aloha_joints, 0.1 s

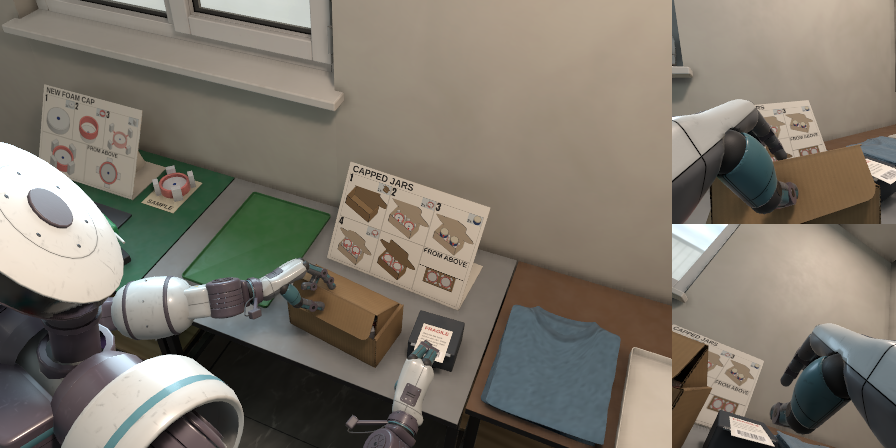R joints 25 55 -54 108 -84 -46 138, 645 -226 157, 86 27 -44, 47 -3 88, 15, tips 22 33 154, 23 83 154, 9 55 93. L joints 23 40 -39 117 -14 -31 82, 639 66 175, 49 -53 -69, -84 -8 -54, 20, tips 21 -29 153, 22 -85 155, 9 -54 93. Torso joints 542. Base. Camera -129 -640 1376, 56 48 -68, 63 -77 -2
[0.400, 0.693, -0.686, 2.050, -0.237, -0.549, 1.424, 0.17, 0.021, -0.029, 0.153, 0.022, -0.085, 0.155, 0.009, -0.054, 0.093, 0.434, 0.957, -0.936, 1.887, -1.458, -0.795, 2.404, 0.13, 0.022, 0.033, 0.154, 0.023, 0.083, 0.154, 0.009, 0.055, 0.093, 0.542, 0.000, 0.000, 0.000]

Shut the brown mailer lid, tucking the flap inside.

[0.422, 0.704, -0.698, 2.056, -0.199, -0.570, 1.421, 0.13, 0.022, -0.032, 0.153, 0.022, -0.082, 0.155, 0.009, -0.054, 0.093, 0.434, 0.956, -0.936, 1.887, -1.459, -0.794, 2.404, 0.13, 0.022, 0.033, 0.154, 0.023, 0.083, 0.154, 0.009, 0.055, 0.093, 0.542, 0.000, 0.000, 0.000]
